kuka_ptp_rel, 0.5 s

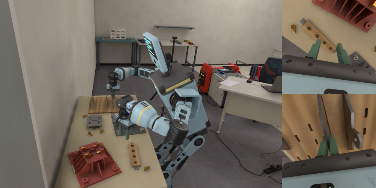R joints 110 63 -82 109 -92 93 -43, 477 -338 925, 0 0 -100, 100 -2 0, 6. L joints 119 69 -78 114 96 -102 81, 441 354 1005, 0 0 -100, 57 -82 0, 44. Torso joints 403. Base. Camera 539 1297 1677, -17 -90 -40, -98 17 5

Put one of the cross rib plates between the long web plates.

R: PTP_REL {A1 3.28, A2 -9.94, A3 2.86, A4 6.94, A5 4.21, A6 5.29, A7 36.67}
R: GRIP(0.0)
L: PTP_REL {A1 -0.03, A2 -0.05, A3 -0.02, A4 0.02, A5 -0.02, A6 0.01, A7 0.06}
